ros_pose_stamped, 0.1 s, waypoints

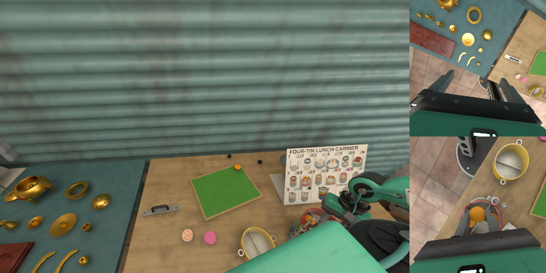R 174 -504 200, -12 20 -97, 88 48 -1, 37. L 548 403 502, 0 0 -100, 0 -100 0, 110. Base. Head -20 40. Camera 133 -30 787, 72 -26 -65, -34 -94 0
right_pose: {position: {x: 0.1741, y: -0.5041, z: 0.1996}, orientation: {x: -0.506, y: -0.855, z: -0.057, w: 0.101}}
right_gripper: {position: 0.0366}
left_pose: {position: {x: 0.5480, y: 0.4025, z: 0.5016}, orientation: {x: -1.000, y: 0.000, z: 0.001, w: 0.000}}
left_gripper: {position: 0.1100}
base: {forward: 0.0000, left: 0.0000, turn_left: 0.000}
head: {pan: -0.348, tilt: 0.699}

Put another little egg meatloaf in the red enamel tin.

right_pose: {position: {x: 0.1741, y: -0.5041, z: 0.1701}, orientation: {x: -0.508, y: -0.854, z: -0.057, w: 0.097}}
right_gripper: {position: 0.0276}
left_pose: {position: {x: 0.5484, y: 0.4026, z: 0.5019}, orientation: {x: -1.000, y: 0.000, z: 0.000, w: 0.000}}
base: {forward: 0.0004, left: 0.0003, turn_left: 0.000}
head: {pan: -0.331, tilt: 0.706}
